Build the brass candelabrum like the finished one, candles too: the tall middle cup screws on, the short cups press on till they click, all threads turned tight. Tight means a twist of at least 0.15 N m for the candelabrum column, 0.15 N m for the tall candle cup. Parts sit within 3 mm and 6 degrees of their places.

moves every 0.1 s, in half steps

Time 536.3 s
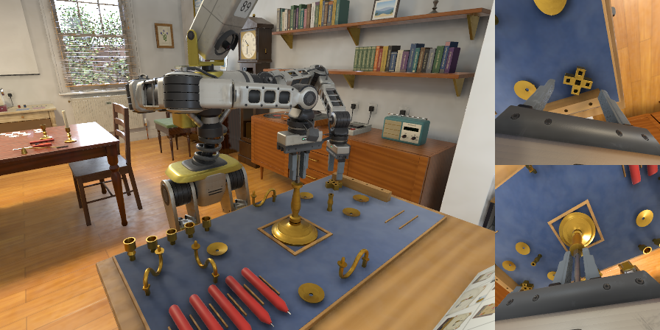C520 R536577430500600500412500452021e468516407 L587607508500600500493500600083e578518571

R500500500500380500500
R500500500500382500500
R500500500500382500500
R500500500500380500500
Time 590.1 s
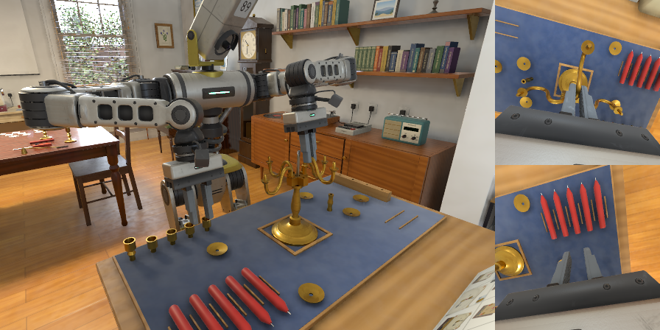C520 R477578379510598485420500440025e400521396 L542562422513597482420500441009e578509489

L500504500
L498506502
L498508504498498500500
L498508504
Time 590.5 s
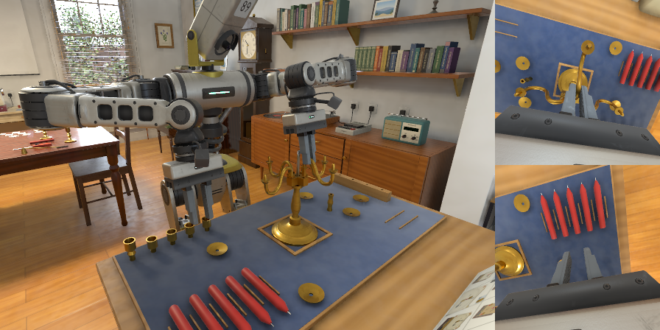C520 R477578379511598485420500440025e400521396 L541563422513597482420500440009e578510489

L498508502
L500510500500500498500
L500510498
L500510498
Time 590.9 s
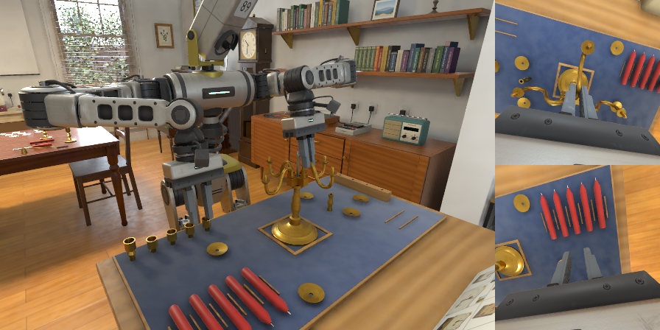C520 R477578379510598485420500440025e400521396 L541565422514597482420500440009e578511489

L500510500
L500510500
L500510500
L500510500
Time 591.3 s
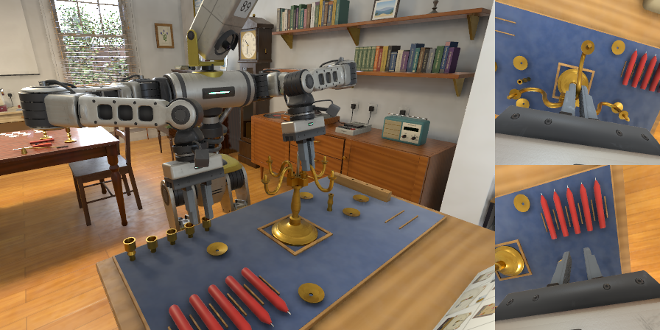C520 R477578379511598485420500440025e400521396 L541568422514597482420500440009e579512489

L500512498
L502510498
hold
L500502500
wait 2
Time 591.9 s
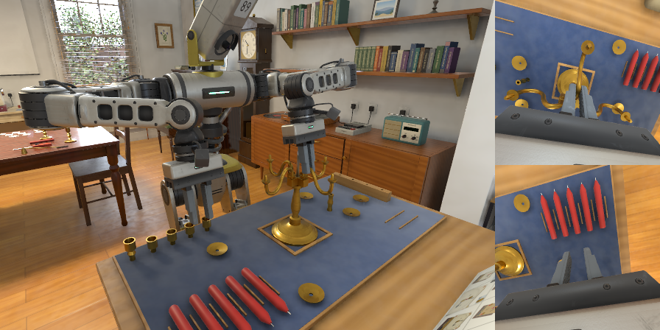C520 R477578379511598485420500440025e400521396 L541569422514597482420500440009e579513489

L500502500500500500516
hold
hold
hold
hold
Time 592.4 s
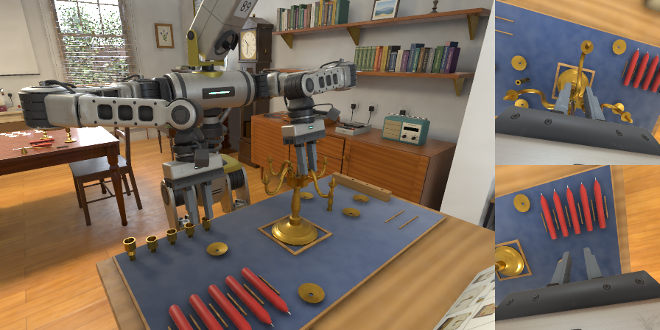C520 R477578379511598485420500440025e400521396 L541570422514597482420500440025e579513489

hold
L498476504
L497454510
L511444513502496502500
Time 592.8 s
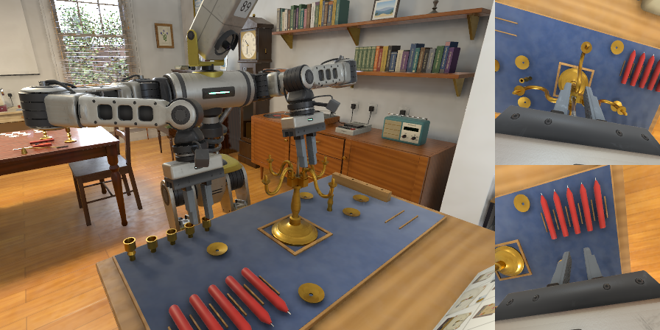C520 R477578379511598485420500440025e400521396 L541563424514597482420500440025e579511489

L532452519504494502500
L563460533506492505500
L586474547507492507505
L596494562507492507500e536506582
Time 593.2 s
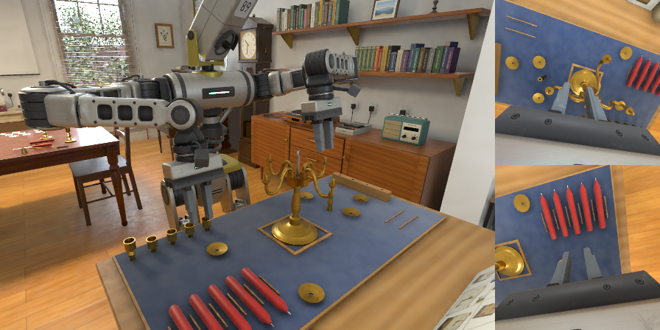C520 R477578379511598485420500440025e400521396 L553556430512598486423500436030e583509499

L591516570508492505500e533512588
L581538575508490505500
L568556576507490507504
L554574576507492507500
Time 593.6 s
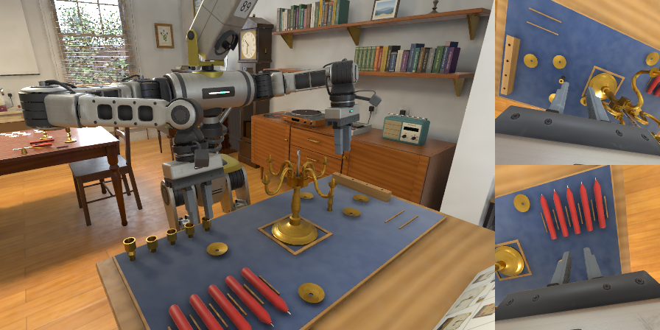C520 R477578379511598485420500440025e400521396 L570563445508599492428500431034e590513518

L541586573506492505500
L520596562506492505500
L503602553507492507500
L486604539507494507500
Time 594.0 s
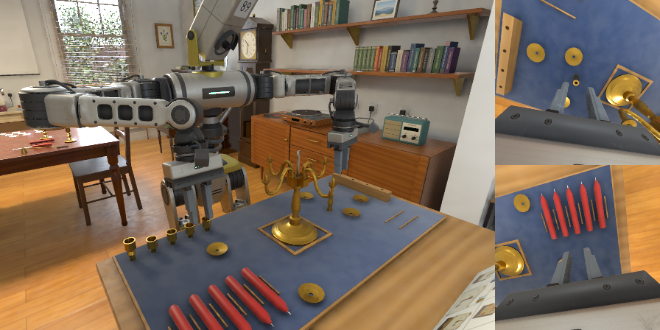C520 R477578379511598485420500440025e400521396 L575586460503600497433500426034e591522531

L475598524506496505500e500528498
L477578512504498504500e499518486
L484554502e499514486
L492528499502500502500
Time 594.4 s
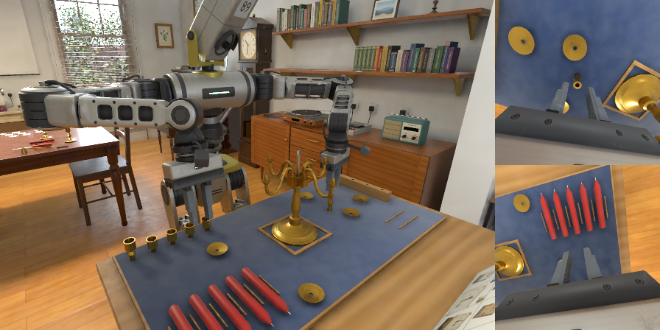C520 R477578379510598485420500440025e400522396 L571601462500600500433500425034e591527529

hold
L500500500
hold
L500504500
L500524500
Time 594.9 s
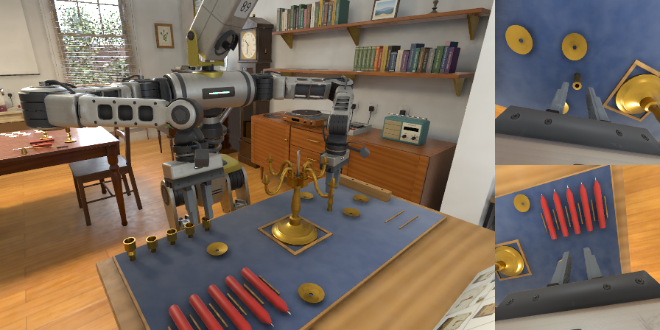C520 R477578379511598485420500440025e400522396 L571602462500600500433500425034e591528529

L500546502
L500558502
L500554500
L500532500
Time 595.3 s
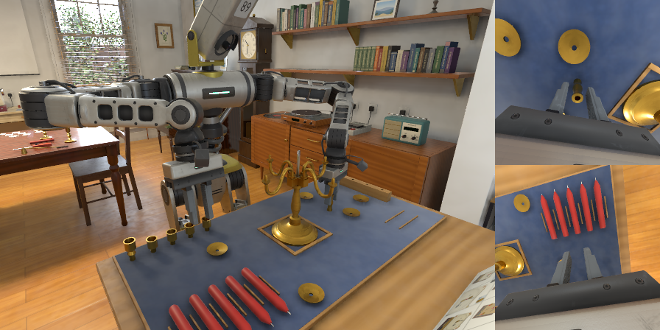C520 R477578379510598485420500440025e400522396 L571612462500600500433500425034e591532527

hold
L500500500
L500500500500500500466
hold
